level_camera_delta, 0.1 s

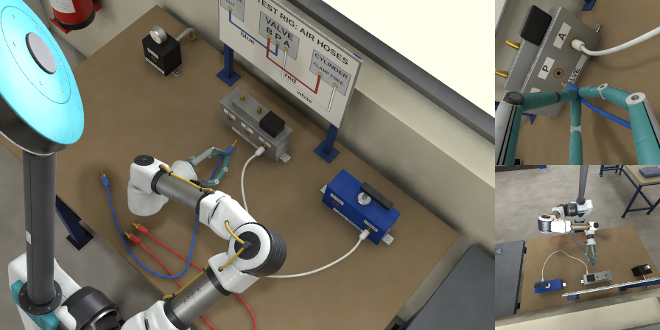R -19 1502 800, 64 44 63, -31 90 -31, 3, tips 0 -7 198, 9 4 200, -7 1 200. Base. Camera 1556, 3 89 46, 100 -3 0

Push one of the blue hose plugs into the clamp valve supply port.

R503503503500500500497t500498501i498501500m507499499 B500500500
